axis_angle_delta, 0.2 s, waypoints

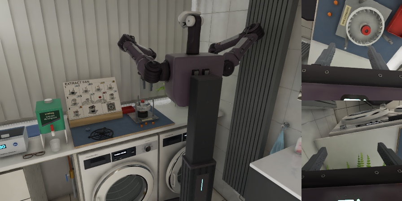R 366 -343 315, 0 0 -100, -9 100 0, 110. L 532 129 277, 0 0 -100, 89 46 0, 70. Base. Camera -956 533 739, 90 -26 -34, -28 -96 0

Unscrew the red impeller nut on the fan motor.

right position: 0.0 0.0 0.0; rotation: -0.87 0.49 -0.10 0.1
left position: 0.4 0.3 -0.7; rotation: 0.00 0.00 -1.00 26.2; gripper: 4.4
base: 0.0 0.0 0.0
